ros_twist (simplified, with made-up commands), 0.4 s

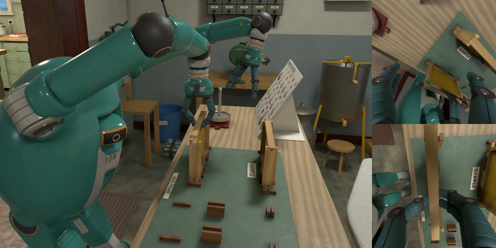R 394 111 169, 2 2 -100, 100 1 2, 13, tips 0 -16 145, 12 15 147, -12 14 147. L 521 276 240, -22 -14 -96, 58 -81 -1, 126, tips 0 75 145, 12 -74 147, -12 -74 147. Base. Camera 537 -867 534, -17 92 -35, 98 19 0

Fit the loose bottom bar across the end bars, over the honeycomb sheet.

right_twist: {linear: {x: 0.009, y: -0.001, z: -0.034}, angular: {x: 0.00, y: -0.01, z: 0.00}}
right_gripper: {position: 0.001}
right_thumb: {thumb_x: 0.000, thumb_y: 0.000, thumb_z: 0.000}
right_index: {index_x: 0.000, index_y: 0.000, index_z: 0.000}
right_middle: {middle_x: 0.000, middle_y: 0.000, middle_z: 0.000}
left_twist: {linear: {x: 0.000, y: 0.000, z: 0.000}, angular: {x: 0.00, y: 0.00, z: 0.00}}
left_gripper: {position: 0.126}
left_thumb: {thumb_x: 0.000, thumb_y: 0.000, thumb_z: 0.000}
left_index: {index_x: 0.000, index_y: 0.000, index_z: 0.000}
left_middle: {middle_x: 0.000, middle_y: 0.000, middle_z: 0.000}
cmd_vel: {linear: {x: 0.000, y: 0.000}, angular: {z: 0.000}}
